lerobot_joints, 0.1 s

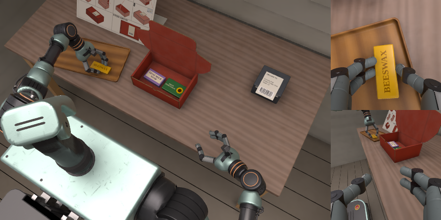R joints -24 37 115 99 -56 11, 376 -163 921, 32 87 -38, 94 -35 0, 49, tips 0 -34 145, 12 33 147, -12 33 147. L joints 16 38 64 62 -88 -21, 484 436 805, 8 -43 -90, -99 4 -10, 32, tips 0 25 145, 12 -24 146, -12 -25 147. Torso joints 751. Base. Camera 15 -281 2030, 32 26 -91, 52 -85 -6
{"right_j1.pos": -24.3, "right_j2.pos": 37.0, "right_j3.pos": 115.1, "right_j4.pos": 99.1, "right_j5.pos": -56.0, "right_j6.pos": 10.7, "right_grip.pos": 39, "right_thumb_x.pos": 0.0, "right_thumb_y.pos": -33.8, "right_thumb_z.pos": 145.2, "right_index_x.pos": 11.5, "right_index_y.pos": 32.6, "right_index_z.pos": 146.6, "right_middle_x.pos": -11.5, "right_middle_y.pos": 32.9, "right_middle_z.pos": 146.6, "left_j1.pos": 16.1, "left_j2.pos": 38.1, "left_j3.pos": 64.2, "left_j4.pos": 62.3, "left_j5.pos": -88.3, "left_j6.pos": -20.9, "left_grip.pos": 26, "left_thumb_x.pos": 0.0, "left_thumb_y.pos": 25.0, "left_thumb_z.pos": 145.1, "left_index_x.pos": 11.5, "left_index_y.pos": -23.9, "left_index_z.pos": 146.2, "left_middle_x.pos": -11.5, "left_middle_y.pos": -25.0, "left_middle_z.pos": 146.6, "t1.pos": 750.7, "forward.pos": 0.0, "left.pos": 0.0, "turn_left.pos": 0.0}

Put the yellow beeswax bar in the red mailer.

{"right_j1.pos": -24.3, "right_j2.pos": 37.0, "right_j3.pos": 115.1, "right_j4.pos": 99.1, "right_j5.pos": -56.1, "right_j6.pos": 10.7, "right_grip.pos": 39, "right_thumb_x.pos": 0.0, "right_thumb_y.pos": -34.1, "right_thumb_z.pos": 145.2, "right_index_x.pos": 11.5, "right_index_y.pos": 33.0, "right_index_z.pos": 146.6, "right_middle_x.pos": -11.5, "right_middle_y.pos": 32.7, "right_middle_z.pos": 146.7, "left_j1.pos": 16.4, "left_j2.pos": 37.9, "left_j3.pos": 63.7, "left_j4.pos": 62.0, "left_j5.pos": -88.5, "left_j6.pos": -21.6, "left_grip.pos": 14, "left_thumb_x.pos": 0.0, "left_thumb_y.pos": 19.6, "left_thumb_z.pos": 143.7, "left_index_x.pos": 11.5, "left_index_y.pos": -20.2, "left_index_z.pos": 145.7, "left_middle_x.pos": -11.5, "left_middle_y.pos": -19.0, "left_middle_z.pos": 145.0, "t1.pos": 750.6, "forward.pos": 0.0, "left.pos": 0.1, "turn_left.pos": 0.0}
